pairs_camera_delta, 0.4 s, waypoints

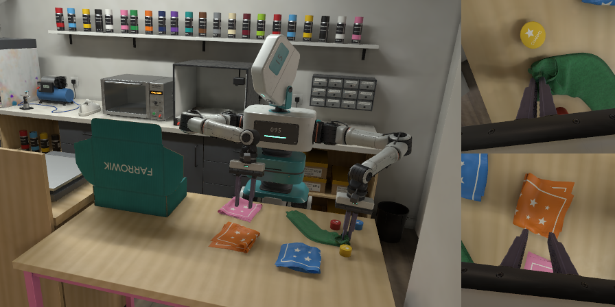R 50 195 1431, -9 99 11, -96 -12 24, 41. L 438 315 1405, -10 94 32, -96 -17 22, 6. Base. Camera 747, 4 -95 -32

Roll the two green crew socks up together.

R: position x=+0 y=+0 z=+0 | L: position x=-8 y=-15 z=-3 rotation rx=-3.5 ry=+4.4 rz=-12.3 grip=-6 | base forward=+0 left=+0 turn_left=+0.0
